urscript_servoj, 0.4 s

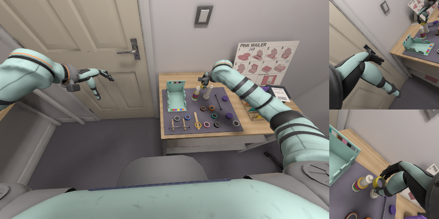R joints 41 49 -35 96 60 -89 78, 559 -272 952, 0 1 -100, 98 -18 0, 30, tips 13 18 105, 20 60 105, 6 61 105. L joints 36 77 -22 130 92 -74 61, 424 220 1098, 3 -19 -98, -93 36 -10, 81, tips 13 10 103, 18 -89 104, 3 -90 105. Torso joints 317. Base. Camera 93 -4 1433, 53 -3 -84, -6 -100 0
servoj([0.7214, 0.8587, -0.6156, 1.6841, 1.0396, -1.5565, 1.3610]) # right
rq_move(159) # right
set_thumb([0.013, 0.018, 0.105]) # right
set_index([0.020, 0.060, 0.105]) # right
set_middle([0.006, 0.061, 0.105]) # right
servoj([0.6328, 1.3467, -0.3917, 2.2742, 1.5972, -1.2897, 1.0709]) # left
rq_move(0) # left
set_thumb([0.013, 0.010, 0.103]) # left
set_index([0.018, -0.089, 0.104]) # left
set_middle([0.003, -0.090, 0.105]) # left
set_torso([0.317])
set_base([0.000, 0.000, 0.0000])

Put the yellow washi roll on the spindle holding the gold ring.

servoj([0.7499, 0.7918, -0.6473, 1.6403, 0.9964, -1.5634, 1.3842]) # right
rq_move(205) # right
set_thumb([0.014, 0.028, 0.103]) # right
set_index([0.020, 0.056, 0.105]) # right
set_middle([0.006, 0.056, 0.104]) # right
servoj([0.6334, 1.3469, -0.3919, 2.2754, 1.5970, -1.2903, 1.0725]) # left
set_base([0.000, 0.000, 0.0001])
